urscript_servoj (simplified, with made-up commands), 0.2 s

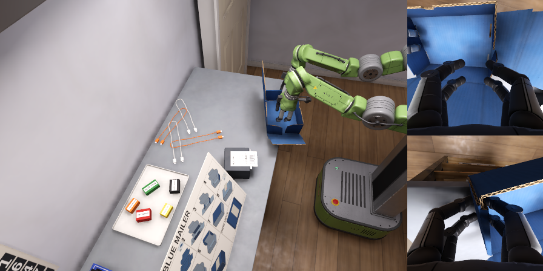R joints -5 0 53 55 49 -116 -49, 587 -105 27, 19 21 -96, -10 98 19, 6, tips 18 -9 143, 18 13 143, -18 19 145, -18 -2 145. L joints -7 -3 80 34 52 -127 -23, 576 108 116, 14 -14 -98, -21 96 -17, 36, tips 18 26 147, 18 -26 146, -18 -26 147, -18 26 147. Torso joints 692. Base. Camera 579 966 1036, 27 -55 -79, -94 -32 -9
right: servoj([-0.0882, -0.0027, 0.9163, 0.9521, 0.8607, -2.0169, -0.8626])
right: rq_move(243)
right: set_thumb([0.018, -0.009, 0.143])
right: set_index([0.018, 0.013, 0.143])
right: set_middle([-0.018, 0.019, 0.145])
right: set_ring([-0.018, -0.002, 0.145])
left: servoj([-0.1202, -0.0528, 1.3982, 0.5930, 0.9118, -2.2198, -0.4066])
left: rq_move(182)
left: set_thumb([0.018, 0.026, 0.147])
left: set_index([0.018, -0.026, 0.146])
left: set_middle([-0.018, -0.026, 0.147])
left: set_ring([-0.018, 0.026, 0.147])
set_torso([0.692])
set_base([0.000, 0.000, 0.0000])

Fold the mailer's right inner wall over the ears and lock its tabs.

right: servoj([-0.0879, -0.0033, 0.9160, 0.9528, 0.8609, -2.0159, -0.8633])
right: rq_move(255)
right: set_thumb([0.018, -0.006, 0.142])
right: set_index([0.018, 0.004, 0.140])
right: set_middle([-0.018, 0.006, 0.140])
right: set_ring([-0.018, 0.014, 0.136])
left: servoj([-0.1418, -0.0364, 1.4334, 0.5142, 0.8661, -2.3668, -0.3505])
left: set_index([0.018, -0.026, 0.147])
